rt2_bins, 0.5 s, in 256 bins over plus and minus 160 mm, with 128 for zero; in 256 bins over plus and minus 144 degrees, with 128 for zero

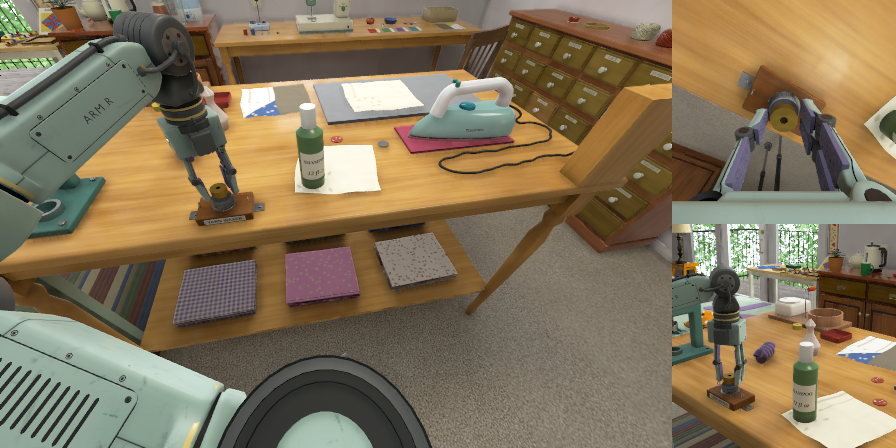R 670 193 71, 0 0 -100, 56 -83 0, 42. Base. Camera 235 -8 415, 67 -7 -74, -10 -100 0

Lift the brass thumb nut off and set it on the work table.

0 128 128 128 128 128 101 166 128 128 128
